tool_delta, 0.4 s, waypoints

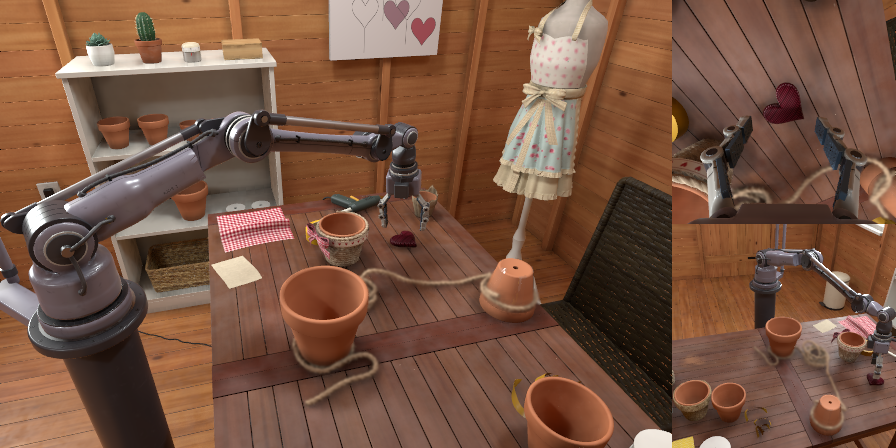R 169 571 955, 8 99 6, 96 -6 -27, 83. Camera 638, 0 51 86, 100 0 0

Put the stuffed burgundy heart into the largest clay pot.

R509502505497504500500
